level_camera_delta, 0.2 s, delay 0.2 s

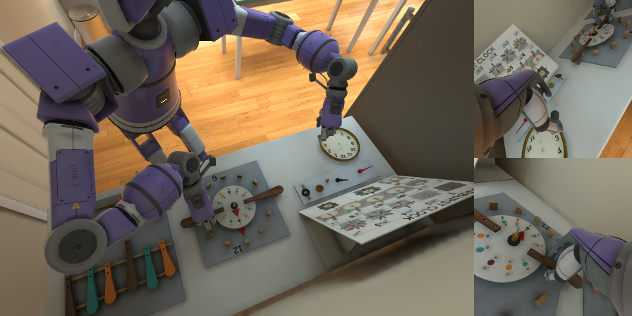R -76 750 190, 0 100 0, 38 0 -92, 30, tips 15 24 125, 24 69 126, 7 70 125, -10 41 64. L 316 666 470, 0 100 0, 8 0 100, 21, tips 17 -21 107, 17 -72 108, 6 -43 74, -10 -40 66. Base. Camera 785, 3 88 48, 100 -3 0

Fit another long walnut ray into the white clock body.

R486478479500485501501t500500500i500500500m500500500r500500501 L500500500500500500501t500501500i500500500m500500500r500500500 B500500500
